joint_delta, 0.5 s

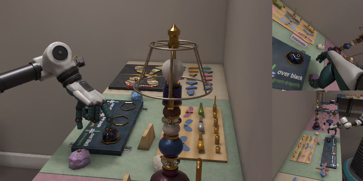R joints -1 14 101 -19 -83 55, 396 -395 89, -6 -5 -100, 57 -82 0, 67, tips 15 6 124, 24 88 126, 6 88 126, -10 40 66, -21 39 59. Torso joints 418. Base. Camera -78 -1316 526, 53 79 -30, 83 -56 0

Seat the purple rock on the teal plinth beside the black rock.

R391560547532504687499t500500500i500500500m500500500r500500500l500500500 B500500500
